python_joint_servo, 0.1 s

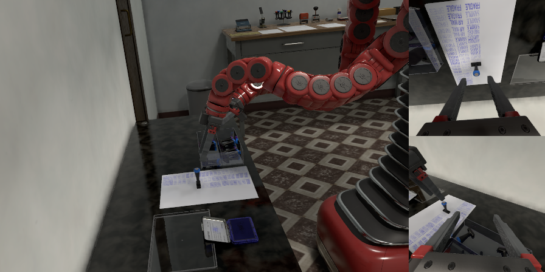R joints 18 2 -4 29 36 -24 139, 668 -141 623, 82 38 -42, 42 -91 0, 80. L joints -41 14 25 18 31 -33 22, 703 50 596, 37 0 -93, 0 100 0, 50. Torso joints 418. Camera 726 1094 1075, -3 -93 -37, -99 7 -9
right.servo_j([0.315, 0.034, -0.063, 0.505, 0.624, -0.417, 2.425])
right.gripper.move(0.080)
left.servo_j([-0.709, 0.246, 0.432, 0.311, 0.546, -0.575, 0.379])
left.gripper.move(0.050)
torso.move(0.418)

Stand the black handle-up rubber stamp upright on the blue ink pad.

left.servo_j([-0.745, 0.257, 0.415, 0.264, 0.483, -0.529, 0.321])
